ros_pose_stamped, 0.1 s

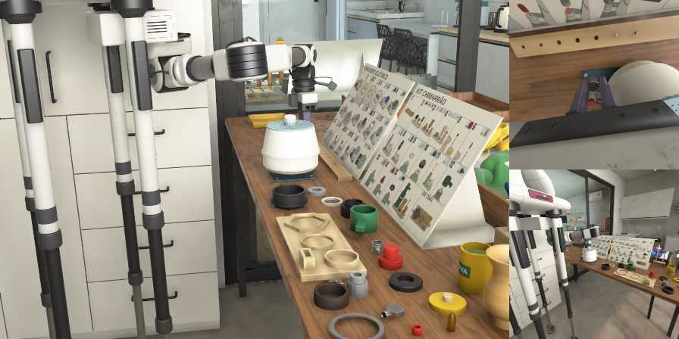R 608 -121 98, 1 -1 -100, -20 -98 0, 21. Base. Camera -273 -1662 527, 40 87 -29, 90 -43 -3
pose: {position: {x: 0.6080, y: -0.1211, z: 0.0985}, orientation: {x: 0.995, y: -0.100, z: 0.005, w: 0.002}}
gripper: {position: 0.0208}
base: {forward: 0.0000, left: 0.0000, turn_left: 0.000}

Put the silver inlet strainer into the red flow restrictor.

pose: {position: {x: 0.5680, y: -0.0964, z: 0.1058}, orientation: {x: 0.990, y: -0.141, z: 0.000, w: -0.003}}
gripper: {position: 0.0113}
base: {forward: -0.0002, left: 0.0000, turn_left: 0.000}
